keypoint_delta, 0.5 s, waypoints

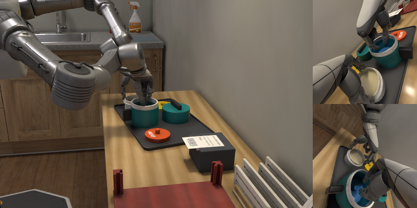R -41 447 1211, 16 98 -8, 22 5 97, 8, tips 16 33 134, 17 66 135, 7 49 69, -11 46 61. L -87 475 1339, 0 100 0, -98 0 19, 87, tips 10 -1 134, 26 -104 137, 7 -104 135, -11 -46 60. Camera 541, 0 35 94, 100 -1 0

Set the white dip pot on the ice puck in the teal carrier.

R569429458479503509485501498t500500500i499501500m499498508r500497510 L500420490514500497486500503t499481500i500505501m500512500r500500500
